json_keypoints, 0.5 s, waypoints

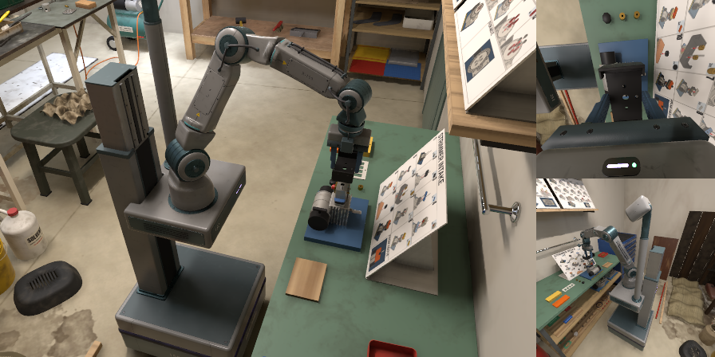R 539 40 226, 0 1 -100, 100 2 0, 58. Base. Camera 621 -967 987, -23 74 -63, 96 30 0
{"arm": {"points": [539.2, 39.1, 345.9, 500.5, 39.2, 225.8, 578.2, 40.8, 225.9]}, "base": [0.0, 0.0, 0.000]}

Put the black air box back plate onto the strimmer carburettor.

{"arm": {"points": [539.8, 39.3, 332.5, 503.0, 39.4, 212.7, 575.7, 41.0, 212.4]}, "base": [0.0, 0.1, 0.001]}
